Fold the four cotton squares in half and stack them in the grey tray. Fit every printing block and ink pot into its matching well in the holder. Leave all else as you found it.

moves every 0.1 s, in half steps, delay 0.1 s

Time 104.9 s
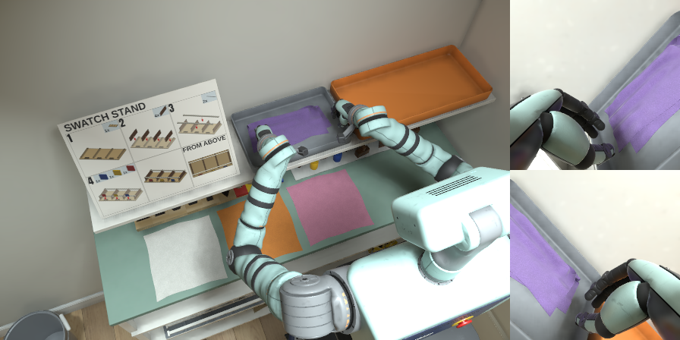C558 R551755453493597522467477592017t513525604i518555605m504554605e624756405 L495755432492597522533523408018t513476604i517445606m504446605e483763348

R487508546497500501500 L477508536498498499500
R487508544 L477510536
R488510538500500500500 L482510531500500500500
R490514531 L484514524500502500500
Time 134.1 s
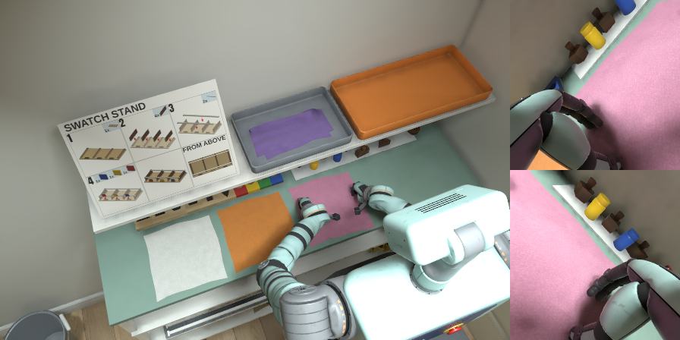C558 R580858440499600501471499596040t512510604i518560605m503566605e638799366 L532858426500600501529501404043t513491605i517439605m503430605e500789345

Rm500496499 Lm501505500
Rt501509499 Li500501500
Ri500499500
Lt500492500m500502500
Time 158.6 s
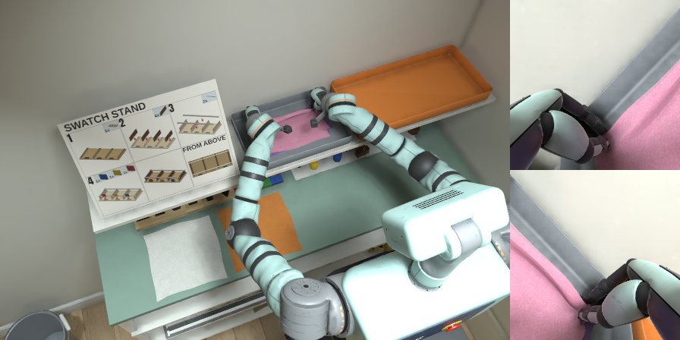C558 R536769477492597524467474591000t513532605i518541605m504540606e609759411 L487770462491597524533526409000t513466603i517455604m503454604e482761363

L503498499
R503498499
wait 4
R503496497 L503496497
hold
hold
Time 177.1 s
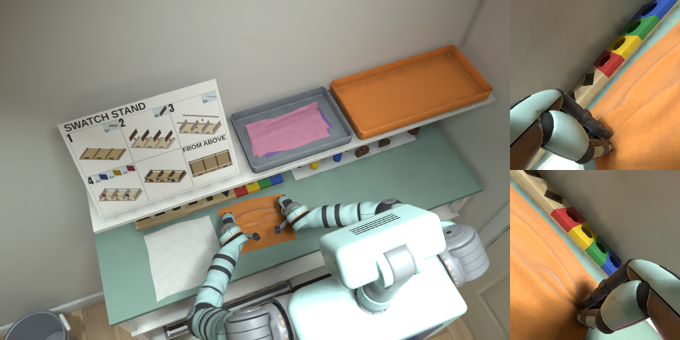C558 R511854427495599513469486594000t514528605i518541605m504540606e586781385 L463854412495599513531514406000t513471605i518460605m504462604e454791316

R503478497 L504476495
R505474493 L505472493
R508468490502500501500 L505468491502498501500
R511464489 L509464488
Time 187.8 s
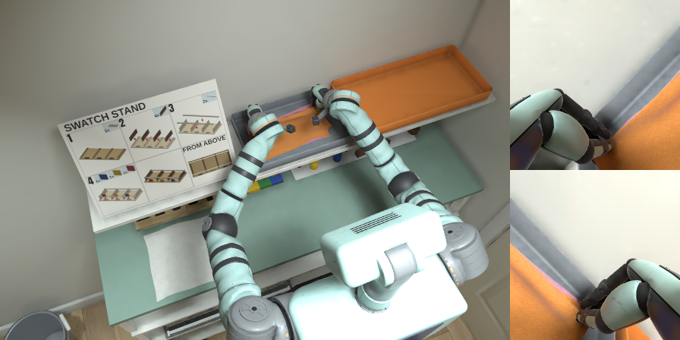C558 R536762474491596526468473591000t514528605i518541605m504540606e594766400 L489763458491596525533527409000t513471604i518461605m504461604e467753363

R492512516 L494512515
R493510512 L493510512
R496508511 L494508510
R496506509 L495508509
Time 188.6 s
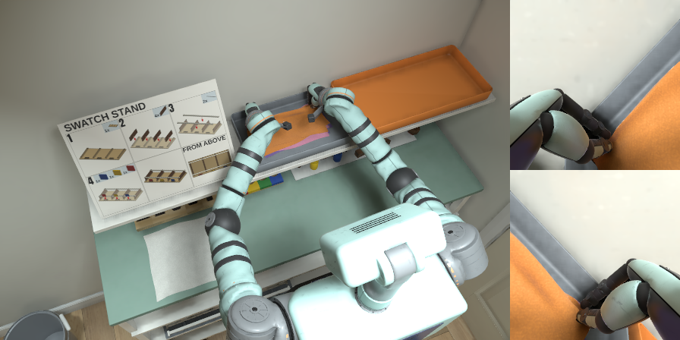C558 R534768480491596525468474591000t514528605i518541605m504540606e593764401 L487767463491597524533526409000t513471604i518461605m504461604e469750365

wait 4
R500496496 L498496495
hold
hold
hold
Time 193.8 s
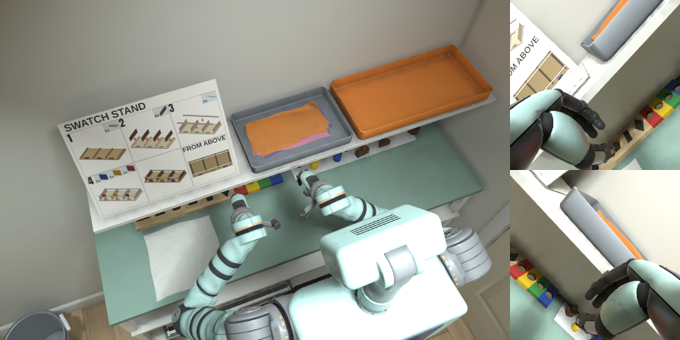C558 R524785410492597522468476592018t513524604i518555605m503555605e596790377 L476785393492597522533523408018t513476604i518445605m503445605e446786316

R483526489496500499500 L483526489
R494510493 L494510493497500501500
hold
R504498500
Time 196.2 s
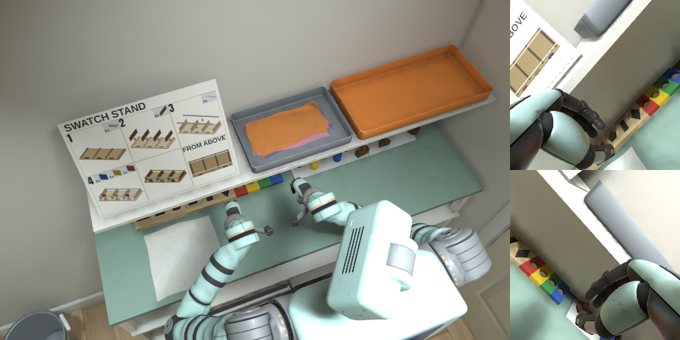C558 R520790408493598520467479592018t513524604i518555605m503555605e595790376 L473791391493598519533521408018t513476604i518445605m503445605e442785308

hold
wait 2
E496499
E478496
E448491
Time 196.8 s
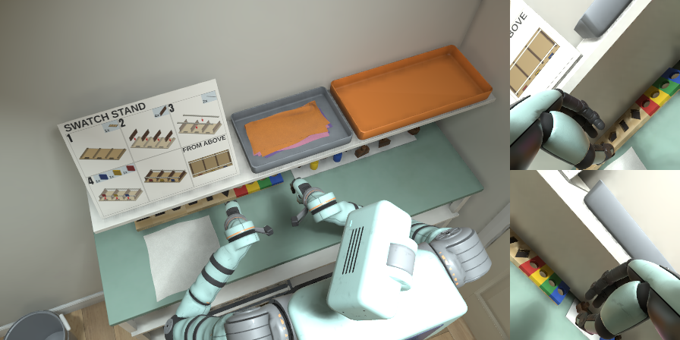C558 R520790408493598520467479592018t513524604i518555605m503555605e595790376 L473791391493598519533521408018t513476604i518445605m503445605e442785308

E414485
E386481
E372478
E375479
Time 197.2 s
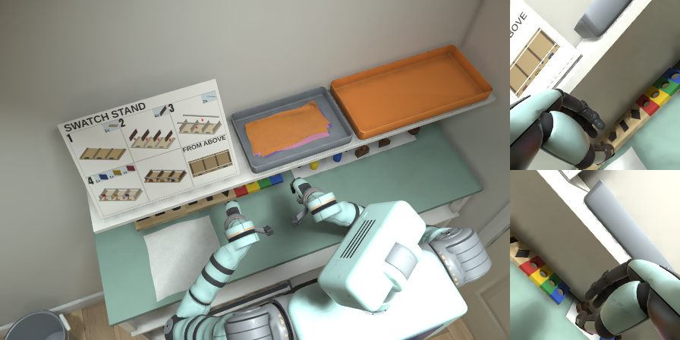C558 R520790408493598520467479592018t513524604i518555605m503555605e595790376 L473791391493598519533521408018t513476604i518445605m503445605e442785308

E392482
E424487
hold
hold
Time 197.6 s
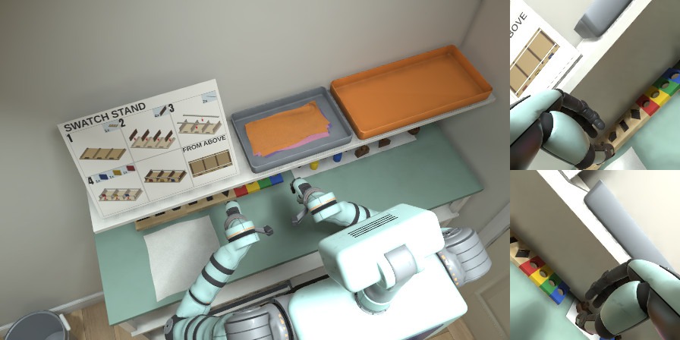C558 R520790408493598520467479592018t513524604i518555605m503555605e595790376 L473791391492598519533521408018t513476604i518445605m503445605e442785308

hold
hold
hold
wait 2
B500503500
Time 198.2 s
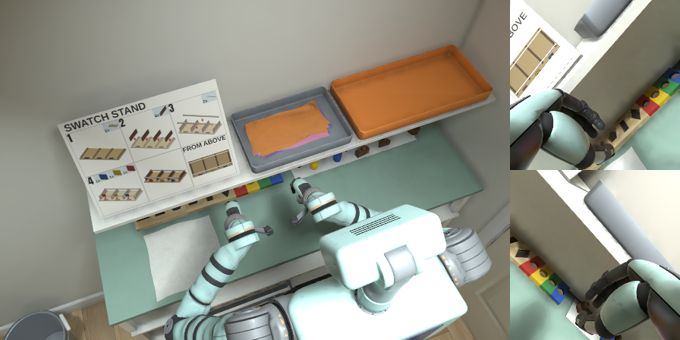C558 R520790408493598520467479592018t513524604i518555605m503555605e595790376 L473791391493598519533521408018t513476604i518445605m503445605e442785308

B500510500
B500521500
L493498495501500498500 B500532500
B500542500
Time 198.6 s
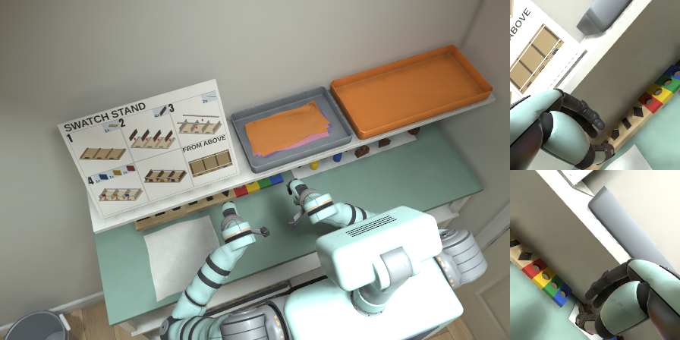C558 R516791407492598520467479592018t513524604i518555605m503555605e591790374 L468790390492598519533521408018t513476604i518445605m503445605e437785307

B500551500
B499557501
B499561501
B500563500
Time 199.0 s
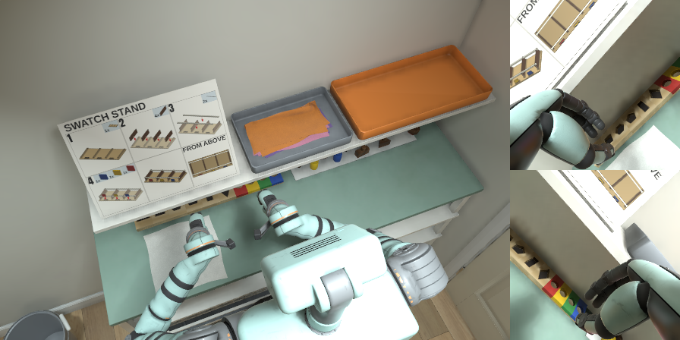C558 R492791398493598520467479592018t513524604i518555605m503555605e570790367 L444791381493598519533521408018t513476604i518445605m503445605e417785299

B500563500
L502498501 B500561500
B500556500
B500549501
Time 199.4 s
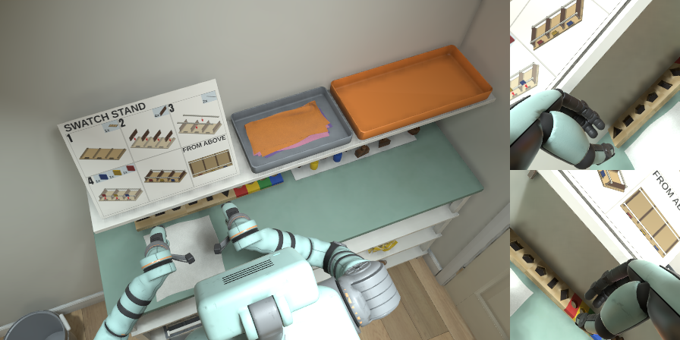C558 R466790388493598520467479592018t513524604i518555605m503555605e544790357 L418791372493598520533521408018t513476604i518445605m503445605e391785290

B500541501
B500530500
B499519500
hold
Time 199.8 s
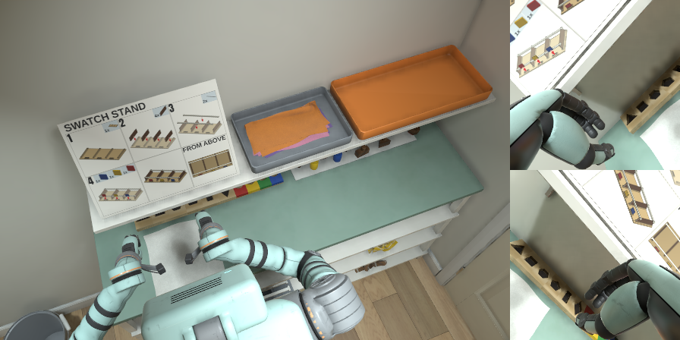C558 R450790383493598520467479592018t513524604i518555605m503555605e527790351 L402791366493598520533521408018t513476604i518445605m503445605e374785284

hold
hold
hold
hold
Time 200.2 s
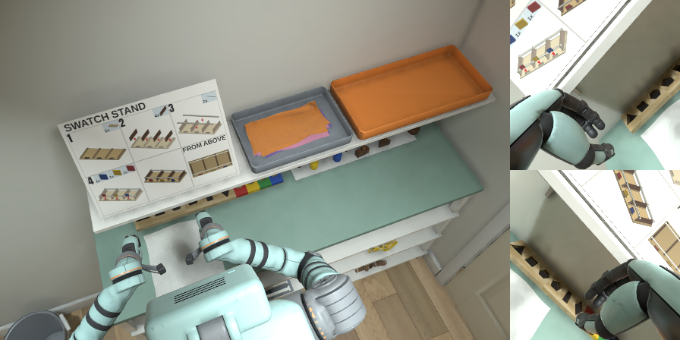C558 R451791383493598520467479592018t513524604i518555605m503555605e526790350 L403790366493598519533521408018t513476604i518445605m503445605e372785283

hold
hold
hold
hold
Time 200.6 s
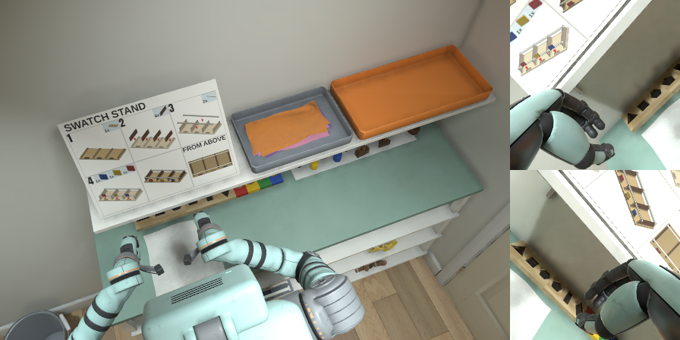C558 R450790382493598520467479592018t513524604i518555605m503555605e525790350 L402791365493598519533521408018t513476604i518445605m503445605e372785282

R504510500t500496500i500504500m500504500 L504508500t500504500i500497500m500496500
R504524501t500490500i500509500m500509500 L504524501t500509500i500491500m500491500
R502548501498500499500t500489500i500510500m500510500 L504548501498500499500t500510500i500490500m500490500
R501568503e534496507 L502568501
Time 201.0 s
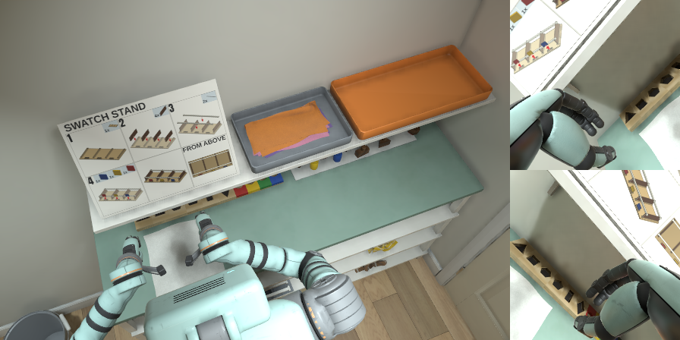C558 R450795383493598520467479592029t513519604i518560605m503560605e527790350 L403795366493598519533520408029t513481604i518440605m503440605e372785281

R503578503498500499500e535496509 L503576503498500499500
R506578502496500500500e528496505 L505576504
R503576503e523498502 L505576504498502499500
R502574507497500501500e516496504 L502572505498502499500
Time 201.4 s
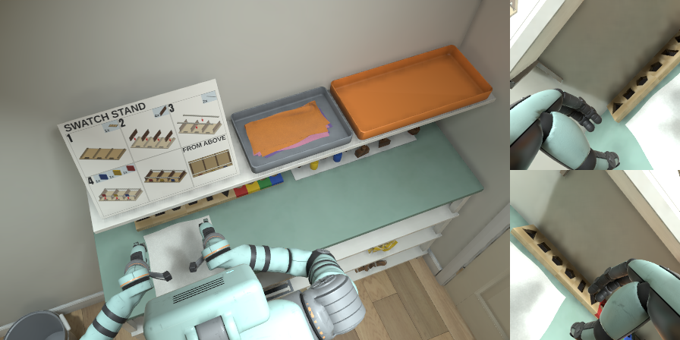C558 R450813384494598517467481593039t513513604i518565605m503565605e534790352 L403813367493598517533518408039t512486604i518435605m503435605e373787277

R500568511496500499500e507496505 L498568510498500499500
R499562514496500499500e500496506 L496562516496500499500
R496556520496500500500e495496509 L496556522497502497500
R495552524494502500500e487494510 L494550526497502497500
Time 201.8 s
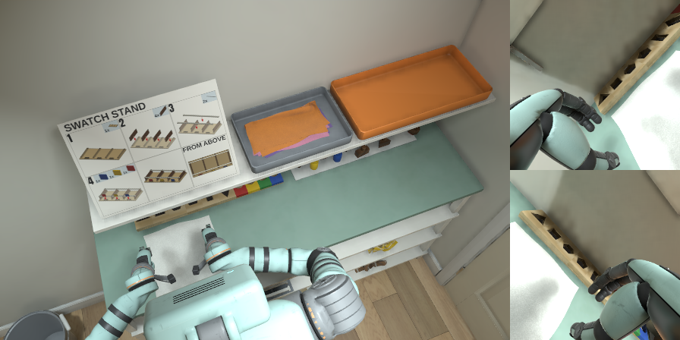C558 R450828387495599515467484593040t513513604i518565605m503565605e535789352 L402828370494599515533516407039t512486604i518435605m503435605e374787277

R493550523e483492511 L494548526494502498500
R493548523496502499500 L492548527496502499500
R495546519496502499500 L493546523496502499500
R496542516496500500500 L495542518
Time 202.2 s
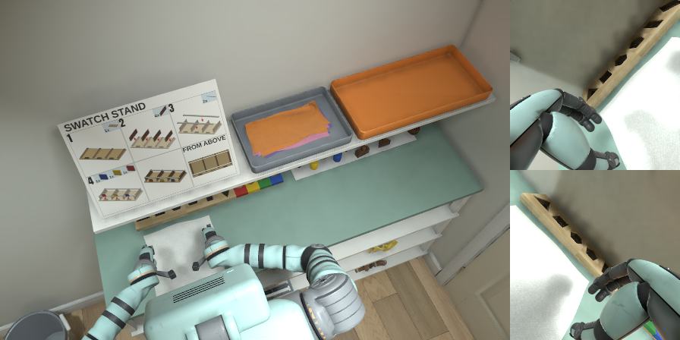C558 R448840392496599511469488594040t513513604i518565605m503565605e531788354 L401840376496599511532512406039t512486604i518435605m503435605e376788283

R498538512 L498540512498500499500
R499534508500500500500 L501534509
R501524503 L500524504
R502512501 L500512500
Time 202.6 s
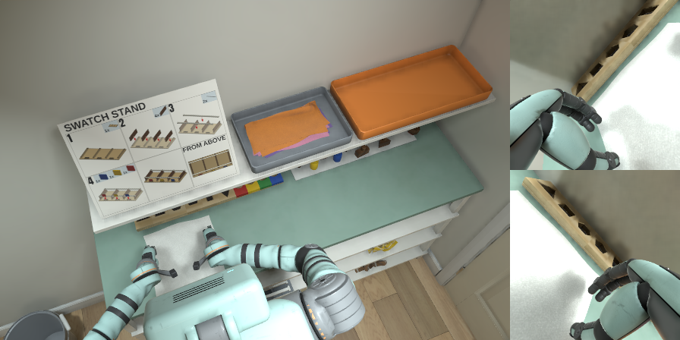C558 R447849395497599510469490594040t513513604i518565605m503565605e527788354 L400849379497599510532510406039t512486604i518435605m503435605e379789287

hold
R501498498 L501498498
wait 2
R503500499 L503500499
R502506501 L503506499
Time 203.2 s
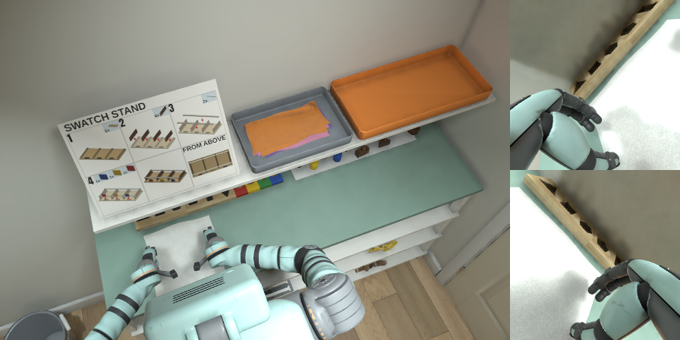C558 R447851395497599510469489594040t513513604i518565605m503565605e527788354 L400851379497599510532510406039t512486604i518435605m503435605e380789287

R502514501 L502512501
R504518501 L502518501
R504518501 L502518501e503500510
R502516501e492496505 L503516499
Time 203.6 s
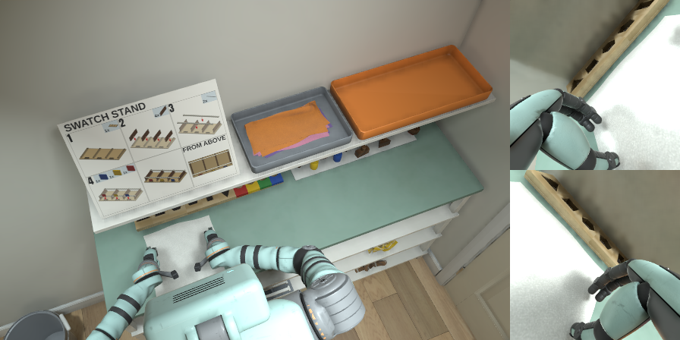C558 R448854395497599510469489594040t513513604i518565605m503565605e526788353 L400854380496599510532510406039t512486604i518435605m503435605e381790288

R502512501 L501514498
R503510499 L501510498
R501506498 L501506498
R503504499
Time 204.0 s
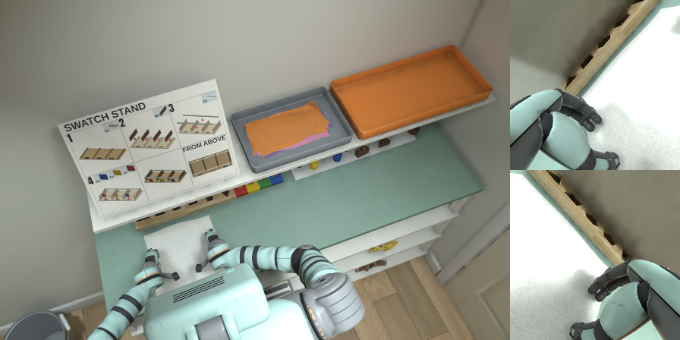C558 R448858396496599510469489594040t513513604i518565605m503565605e524788354 L400857380497599510532510406039t512487604i518435605m503435605e382790289

hold
L500502500
Rt500499501 Lt501502500
Lt501502501
L500502500
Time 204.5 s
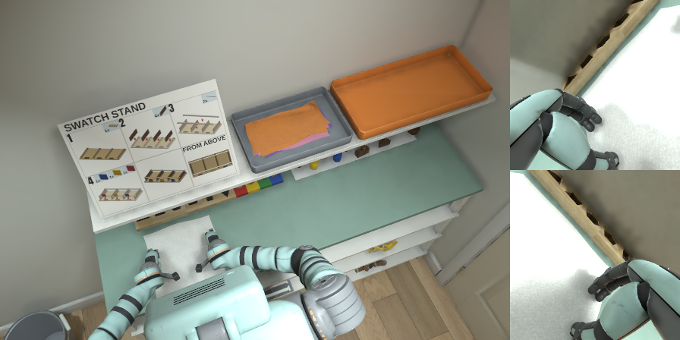C558 R448858396497599510469490594039t513514604i518565605m503565605e524788354 L400858380497599510531510406039t512486604i518435605m503435605e382790289

L499502502
R501504503
R500504506 L498504506
R498504510 L496504509
R498504512 L496504509
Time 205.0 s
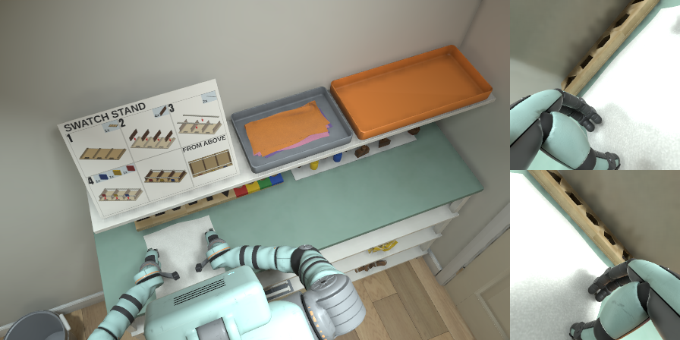C558 R448857396497599509469490594040t513512605i518565605m503565605e524788354 L400857380497599510531510406041t512488605i518435605m503435605e382790290

R498504512 L496504511
R497504514t501505500 L496504511t501496499
R497504514t501507500 L496504511t502493499
R500506511t501510500 L496504511t502490499
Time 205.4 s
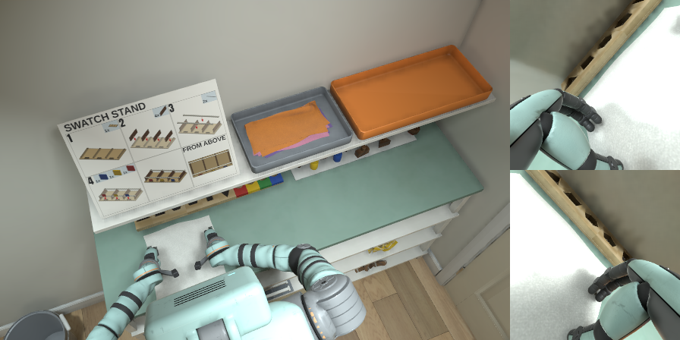C558 R447857398497600509468490594047t512506605i518565605m503565605e522787355 L399857382497600509532510406047t512494605i518435605m503435605e382789292

R501506509t501512500 Lt502487500
Rt502514499 Lt501487500
Rt502516499 Lt501487500
Rt502518499 Lt501487499
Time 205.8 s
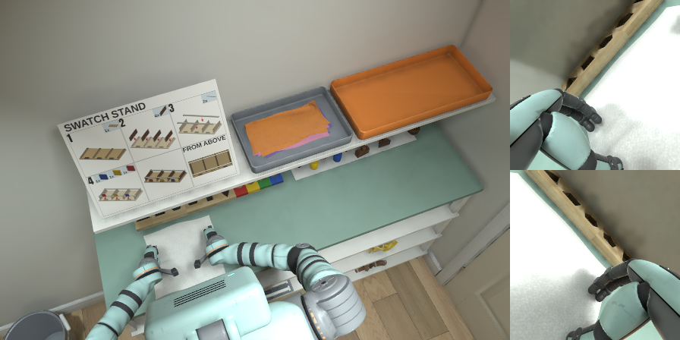C558 R446857399497600509468491594048t512505605i518565605m503565605e521786355 L399857383497600509531510406044t513491604i518435605m503435605e382789293

Rt502517499
Rt502517498 Lt501490499
Rt502516498
R500504504 L499502504
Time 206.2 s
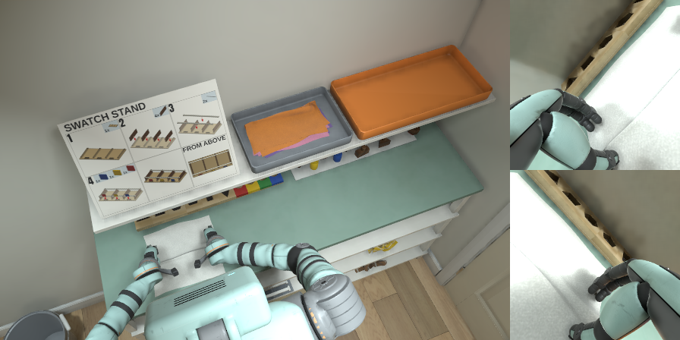C558 R446858399497600509468490594040t513513605i518565605m503565605e521786355 L399858383497599510532510406036t513484604i518435605m503435605e382789293

Rt501509499 Lt500496500
Rt501504499 Lt500497500
Rt500501500 Lt500498500
Rt500499500 Lt500498500
Rt500497501 Lt500499500
